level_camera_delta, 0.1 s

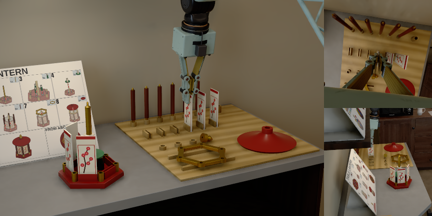R 88 545 1770, -7 99 14, 90 0 43, 2. Camera 675, 0 31 95, 100 0 0

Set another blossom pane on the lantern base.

R500495500500500500498
